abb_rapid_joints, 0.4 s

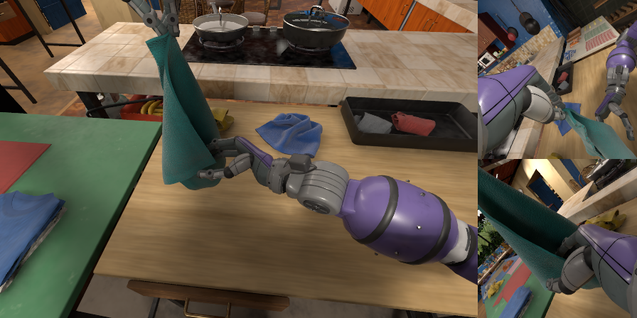R joints 62 44 -61 122 -144 18 -82, 432 70 989, -15 96 -22, 99 15 0, 31, tips 15 24 124, 21 69 125, 4 71 125, -13 70 122. L joints 143 53 -92 97 133 -62 -31, 488 100 1212, 6 -23 -97, -26 93 -24, 0, tips 15 -40 125, 21 -55 127, 5 -46 124, -13 -47 122. Torso joints 427. Base. Head 0 49. Camera 166 0 1306, 66 0 -75, 0 -100 0
T_ROB_R: MoveAbsJ [61.7,43.6,-61.4,121.8,-143.6,18.0,-82.4], vmax, fine, tool0;
T_ROB_R: g_MoveTo 30.9;
T_ROB_R: Set_thumb [15.0,24.2,124.4];
T_ROB_R: Set_index [20.9,69.4,125.2];
T_ROB_R: Set_middle [4.3,70.7,125.0];
T_ROB_R: Set_ring [-12.7,69.8,121.8];
T_ROB_L: MoveAbsJ [142.8,53.1,-91.9,96.8,133.3,-62.0,-30.8], vmax, fine, tool0;
T_ROB_L: g_MoveTo 0.0;
T_ROB_L: Set_thumb [15.1,-40.1,125.3];
T_ROB_L: Set_index [21.4,-55.1,126.7];
T_ROB_L: Set_middle [4.7,-45.5,124.1];
T_ROB_L: Set_ring [-12.5,-47.0,121.8];
Set_torso [426.6];
Set_base [0.0,0.0,0.0];
Set_head [0.1,48.7];

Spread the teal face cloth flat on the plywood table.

T_ROB_R: g_MoveTo 18.5;
T_ROB_R: Set_thumb [15.1,30.2,124.4];
T_ROB_R: Set_index [20.9,61.2,125.3];
T_ROB_R: Set_middle [4.3,64.2,125.0];
T_ROB_R: Set_ring [-12.7,60.0,121.9];
T_ROB_L: Set_thumb [17.2,-65.6,114.6];
T_ROB_L: Set_index [19.7,-37.6,119.6];
T_ROB_L: Set_middle [4.8,-42.3,122.2];
T_ROB_L: Set_ring [-12.5,-47.4,121.7];
Set_base [0.0,-0.2,0.0];
